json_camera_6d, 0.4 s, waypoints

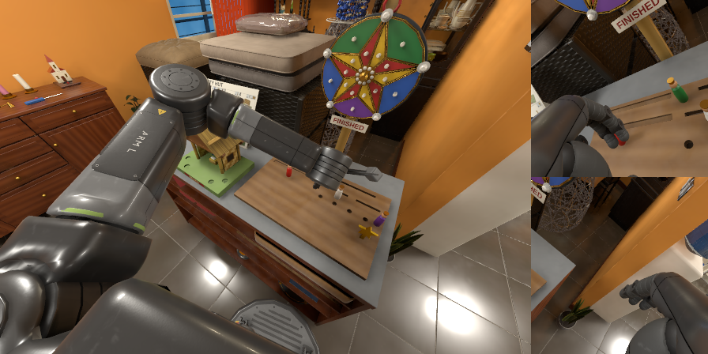R 504 -8 203, 1 68 73, 50 -64 59, 96, tips 15 -12 123, 21 106 124, 4 106 125, -13 107 122, -28 104 102. L 162 5 569, 3 55 84, -17 83 -54, 38, tips 15 -21 125, 23 -73 126, 6 -73 126, -10 -40 66, -22 -39 59. Base. Head 20 46. Camera 607, -1 -68 -73
{"right": {"position": [0.504, -0.008, 0.203], "rotation": [-0.866, -0.361, 0.346, 0.500, -0.636, 0.588], "gripper": 0.096, "thumb": [0.015, -0.012, 0.123], "index": [0.021, 0.106, 0.124], "middle": [0.004, 0.106, 0.125], "ring": [-0.013, 0.107, 0.122], "little": [-0.028, 0.104, 0.102]}, "left": {"position": [0.162, 0.005, 0.569], "rotation": [0.985, 0.128, -0.114, -0.170, 0.827, -0.536], "gripper": 0.038, "thumb": [0.015, -0.021, 0.125], "index": [0.023, -0.073, 0.126], "middle": [0.006, -0.073, 0.126], "ring": [-0.010, -0.040, 0.066], "little": [-0.022, -0.039, 0.059]}, "base": [0.000, 0.000, 0.000], "head": [0.349, 0.804]}

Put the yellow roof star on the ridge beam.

{"right": {"position": [0.504, -0.008, 0.203], "rotation": [-0.866, -0.361, 0.346, 0.500, -0.636, 0.587], "gripper": 0.096, "thumb": [0.015, -0.012, 0.123], "index": [0.021, 0.106, 0.124], "middle": [0.004, 0.106, 0.125], "ring": [-0.013, 0.107, 0.122], "little": [-0.028, 0.104, 0.102]}, "left": {"position": [0.286, 0.095, 0.536], "rotation": [0.870, 0.362, -0.336, -0.481, 0.773, -0.413], "gripper": 0.038, "thumb": [0.015, -0.020, 0.125], "index": [0.024, -0.073, 0.125], "middle": [0.006, -0.073, 0.126], "ring": [-0.010, -0.040, 0.066], "little": [-0.021, -0.039, 0.059]}, "base": [0.000, 0.000, 0.000], "head": [0.348, 0.803]}
